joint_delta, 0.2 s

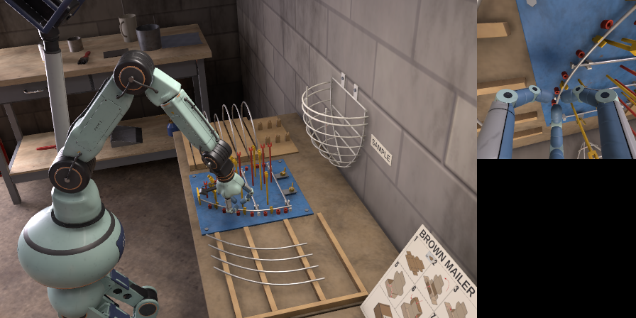R joints 9 26 117 40 22 -103, 469 -23 878, 24 18 -95, 51 81 28, 16, tips 0 -16 133, 13 8 133, -14 8 132. Torso joints 268. Base. Camera 272 -1316 1871, 14 84 -53, 98 -20 -7

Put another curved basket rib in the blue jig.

R585519445502591409499t500500500i499500500m500500500 B500500500
